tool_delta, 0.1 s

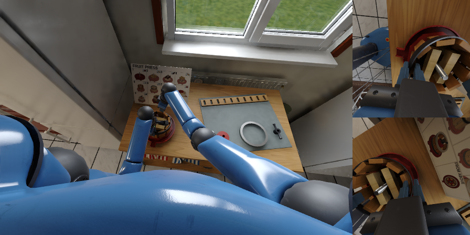R -91 766 480, -24 97 10, 38 0 92, 14. L -142 775 315, 0 100 -1, 21 1 98, 17. Base. Camera 910, 0 88 48, 100 0 0

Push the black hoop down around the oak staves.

R502499493 L500500503499500500495
